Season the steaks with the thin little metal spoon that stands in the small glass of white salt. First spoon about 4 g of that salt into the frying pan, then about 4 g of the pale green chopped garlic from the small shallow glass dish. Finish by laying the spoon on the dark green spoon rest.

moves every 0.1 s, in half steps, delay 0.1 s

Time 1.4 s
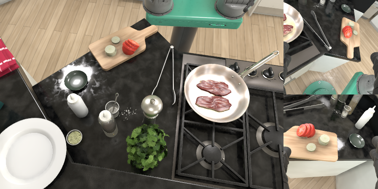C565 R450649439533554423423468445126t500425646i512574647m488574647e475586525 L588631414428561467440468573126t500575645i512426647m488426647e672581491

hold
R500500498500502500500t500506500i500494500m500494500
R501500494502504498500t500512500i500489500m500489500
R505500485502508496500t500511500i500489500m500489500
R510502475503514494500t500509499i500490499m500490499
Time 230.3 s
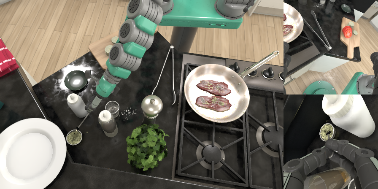C565 R454680320444569454504557582000t500495644i512500645m488503646e511603406 L588631414428561467440468573126t500575645i512426647m488426647e672581491

hold
hold
hold
hold
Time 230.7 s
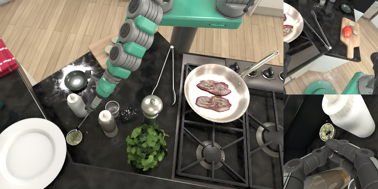C565 R454679320444569454504557582000t500495644i512500645m488503646e511603406 L588631414428561467440468573126t500575645i512426647m488426647e672581491

hold
hold
hold
hold
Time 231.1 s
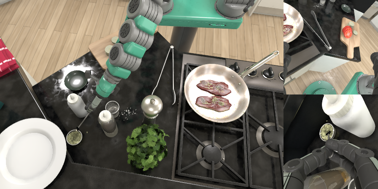C565 R454680320444569454504557582000t500495644i512500645m488503646e511603406 L588631414428561467440468573126t500575645i512426647m488426647e672581491

hold
hold
hold
hold
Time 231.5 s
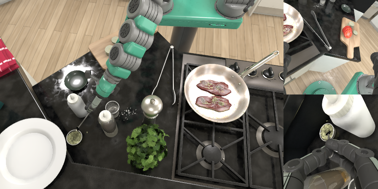C565 R454680320444569454504557582000t500495644i512500645m488503646e511603406 L588631414428561467440468573126t500575645i512426647m488426647e672581491

hold
hold
hold
hold
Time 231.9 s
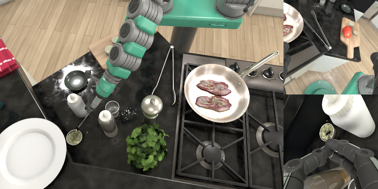C565 R454680320444569454504557582000t500495644i512500645m488503646e511603406 L588631414428561467440468573126t500575645i512426647m488426647e672581491

hold
hold
hold
hold
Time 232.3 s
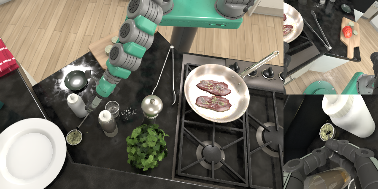C565 R454680320444569454504557582000t500495644i512500645m488503646e511603406 L588631414428561467440468573126t500575645i512426647m488426647e672581491

hold
hold
hold
hold
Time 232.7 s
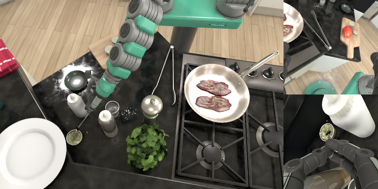C565 R454679320444569454504557582000t500495644i512500645m488503646e511603406 L588631414428561467440468573126t500575645i512426647m488426647e672581491

hold
hold
hold
hold
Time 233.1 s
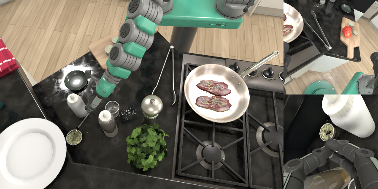C565 R454679320444569454504557582000t500495644i512500645m488503646e511603406 L588631414428561467440468573126t500575645i512426647m488426647e672581491

hold
hold
hold
hold
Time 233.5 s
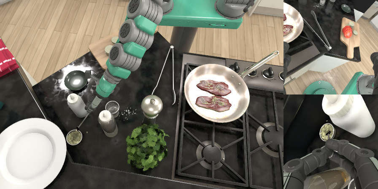C565 R454680320444569454504557582000t500495644i512500645m488503646e511603406 L588631414428561467440468573126t500575645i512426647m488426647e672581491

hold
hold
hold
hold
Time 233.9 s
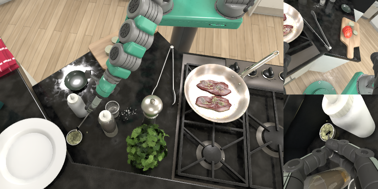C565 R454680320444569454504557582000t500495644i512500645m488503646e511603406 L588631414428561467440468573126t500575645i512426647m488426647e672581491

hold
hold
hold
hold
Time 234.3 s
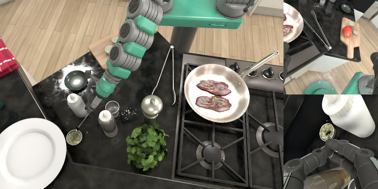C565 R454680320444569454504557582000t500495644i512500645m488503646e511603406 L588631414428561467440468573126t500575645i512426647m488426647e672581491

hold
hold
hold
hold
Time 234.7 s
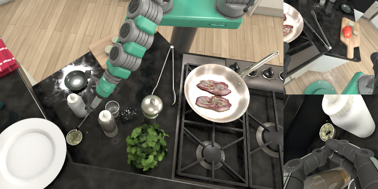C565 R454679320444569454504557582000t500495644i512500645m488503646e511603406 L588631414428561467440468573126t500575645i512426647m488426647e672581491

hold
hold
hold
hold
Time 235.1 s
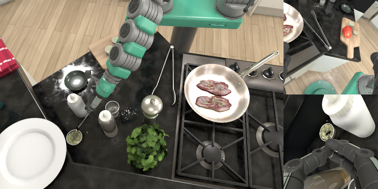C565 R454680320444569454504557582000t500495644i512500645m488503646e511603406 L588631414428561467440468573126t500575645i512426647m488426647e672581491

hold
hold
hold
hold
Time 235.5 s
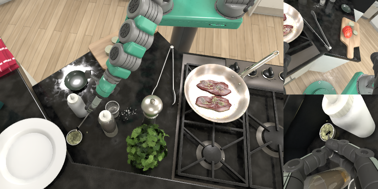C565 R454680320444569454504557582000t500495644i512500645m488503646e511603406 L588631414428561467440468573126t500575645i512426647m488426647e672581491

hold
hold
hold
hold
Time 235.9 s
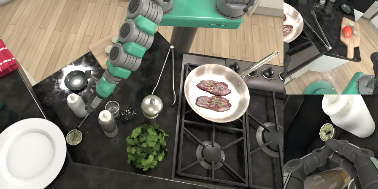C565 R454680320444569454504557582000t500495644i512500645m488503646e511603406 L588631414428561467440468573126t500575645i512426647m488426647e672581491

hold
hold
hold
hold
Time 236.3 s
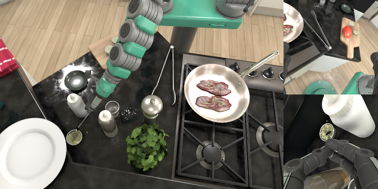C565 R454679320444569454504557582000t500495644i512500645m488503646e511603406 L588631414428561467440468573126t500575645i512426647m488426647e672581491

hold
hold
hold
hold
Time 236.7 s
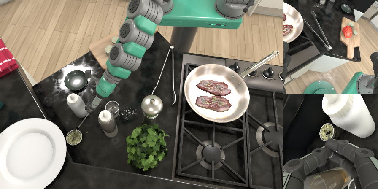C565 R454679320444569454504557582000t500495644i512500645m488503646e511603406 L588631414428561467440468573126t500575645i512426647m488426647e672581491

hold
hold
hold
hold
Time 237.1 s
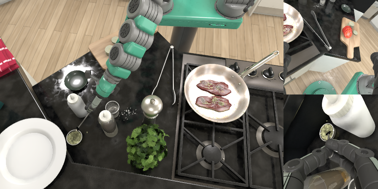C565 R454680320444569454504557582000t500495644i512500645m488503646e511603406 L588631414428561467440468573126t500575645i512426647m488426647e672581491

hold
hold
hold
hold
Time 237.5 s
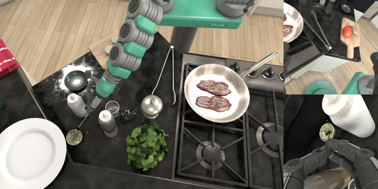C565 R454680320444569454504557582000t500495644i512500645m488503646e511603406 L588631414428561467440468573126t500575645i512426647m488426647e672581491

hold
hold
hold
hold
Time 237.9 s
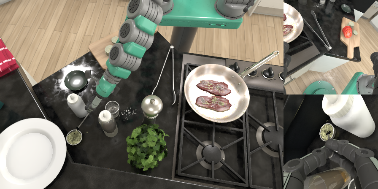C565 R454680320444569454504557582000t500495644i512500645m488503646e511603406 L588631414428561467440468573126t500575645i512426647m488426647e672581491

hold
hold
hold
hold
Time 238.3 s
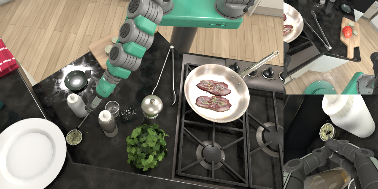C565 R454680320444569454504557582000t500495644i512500645m488503646e511603406 L588631414428561467440468573126t500575645i512426647m488426647e672581491

hold
hold
hold
hold
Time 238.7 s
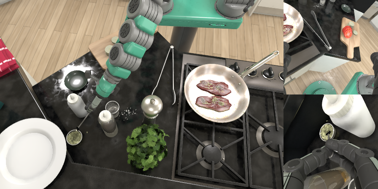C565 R454680320444569454504557582000t500495644i512500645m488503646e511603406 L588631414428561467440468573126t500575645i512426647m488426647e672581491

hold
hold
hold
hold
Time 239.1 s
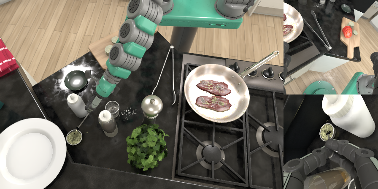C565 R454680320444569454504557582000t500495644i512500645m488503646e511603406 L588631414428561467440468573126t500575645i512426647m488426647e672581491

hold
hold
hold
hold
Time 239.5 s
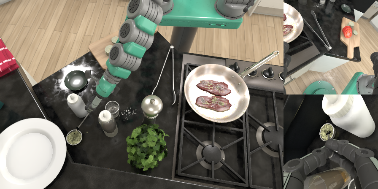C565 R454679320444569454504557582000t500495644i512500645m488503646e511603406 L588631414428561467440468573126t500575645i512426647m488426647e672581491

hold
hold
hold
hold
